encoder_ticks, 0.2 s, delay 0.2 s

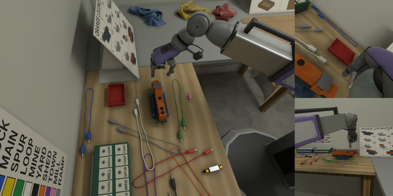R joints 32 101 151 19 -70 -33, 684 -316 118, -1 0 -100, 100 -2 -1, 27, tips 15 16 122, 15 79 123, 7 36 87, -9 32 78, -19 32 71. Torso joints 495. Base. Camera 804 128 625, -8 -55 -83, -99 14 0
2413,3202,151,2265,1252,1678,27,15,16,122,15,79,123,7,36,87,-9,32,78,-19,32,71,495,0,0,2048

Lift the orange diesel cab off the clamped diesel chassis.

2389,3157,143,2259,1307,1685,17,15,16,122,15,77,123,6,36,87,-9,31,78,-18,32,71,495,0,0,2048
